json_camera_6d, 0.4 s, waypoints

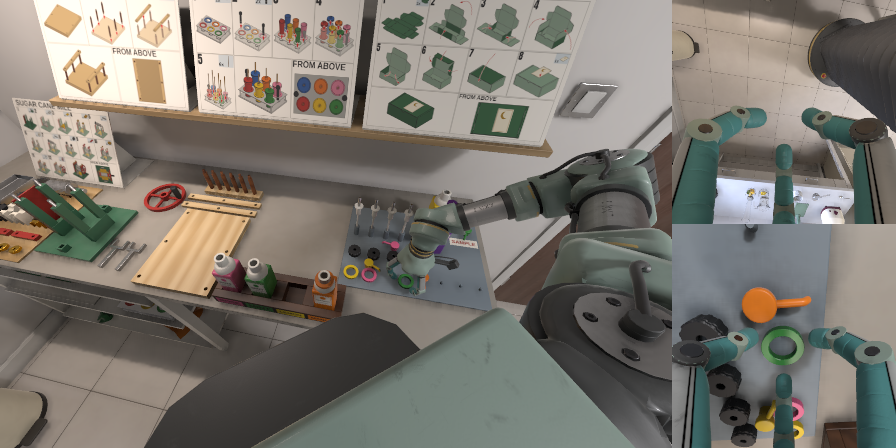R 208 159 730, 0 65 76, -70 54 -46, 56, tips 0 -36 147, 30 17 146, -31 18 146. L -488 99 60, 0 64 77, 88 -36 31, 40, tips 0 28 146, 24 -14 146, -24 -14 146. Head -25 50. Camera 694, 0 -64 -77
{"right": {"position": [0.208, 0.159, 0.730], "rotation": [0.711, 0.537, -0.454, -0.704, 0.541, -0.461], "gripper": 0.056, "thumb": [0.000, -0.036, 0.147], "index": [0.030, 0.017, 0.146], "middle": [-0.031, 0.018, 0.146]}, "left": {"position": [-0.488, 0.099, 0.060], "rotation": [-0.472, -0.676, 0.566, 0.882, -0.359, 0.306], "gripper": 0.040, "thumb": [0.000, 0.028, 0.146], "index": [0.024, -0.014, 0.146], "middle": [-0.024, -0.014, 0.146]}, "head": [-0.443, 0.873]}

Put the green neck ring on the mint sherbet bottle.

{"right": {"position": [0.207, 0.167, 0.740], "rotation": [0.710, 0.539, -0.453, -0.704, 0.541, -0.460], "gripper": 0.056, "thumb": [0.000, -0.036, 0.147], "index": [0.031, 0.018, 0.146], "middle": [-0.032, 0.018, 0.146]}, "left": {"position": [-0.489, 0.099, 0.060], "rotation": [-0.472, -0.676, 0.566, 0.881, -0.360, 0.305], "gripper": 0.040, "thumb": [0.000, 0.028, 0.146], "index": [0.024, -0.014, 0.146], "middle": [-0.024, -0.014, 0.146]}, "head": [-0.442, 0.873]}
